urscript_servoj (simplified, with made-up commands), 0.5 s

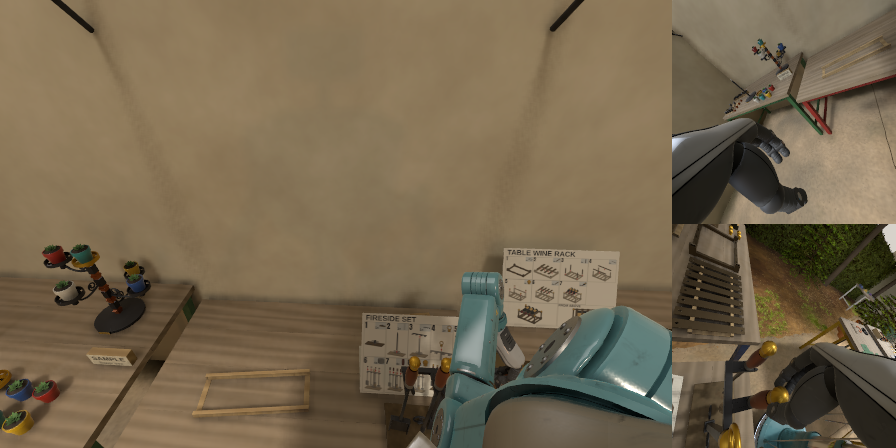R joints 9 7 64 97 -32 -115 104, 127 -567 1078, 19 0 -98, -98 0 -19, 22, tips 14 28 124, 22 64 126, 4 64 125. L joints -63 33 12 104 48 -8 -13, 95 420 983, 0 0 -100, -100 0 0, 49, tips 15 -15 124, 21 -79 126, 4 -79 125. Torso joints 627. Base. Head -41 33. Camera 79 -58 1705, 64 -55 -54, -65 -76 0
right: servoj([0.1574, 0.1188, 1.1255, 1.6884, -0.5526, -2.0134, 1.8155])
right: rq_move(198)
right: set_thumb([0.014, 0.028, 0.124])
right: set_index([0.022, 0.064, 0.126])
right: set_middle([0.004, 0.064, 0.125])
left: servoj([-1.1028, 0.5780, 0.2044, 1.8187, 0.8401, -0.1394, -0.2292])
left: rq_move(124)
left: set_thumb([0.015, -0.015, 0.124])
left: set_index([0.021, -0.079, 0.126])
left: set_middle([0.004, -0.079, 0.125])
set_torso([0.627])
set_base([0.000, 0.000, 0.0000])
set_head([-0.7073, 0.5682])

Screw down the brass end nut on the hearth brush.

right: rq_move(163)
right: set_thumb([0.015, 0.022, 0.124])
right: set_index([0.022, 0.072, 0.126])
right: set_middle([0.004, 0.071, 0.125])
left: set_thumb([0.015, -0.014, 0.124])
set_base([0.000, 0.000, -0.0001])
set_head([-0.7063, 0.5682])
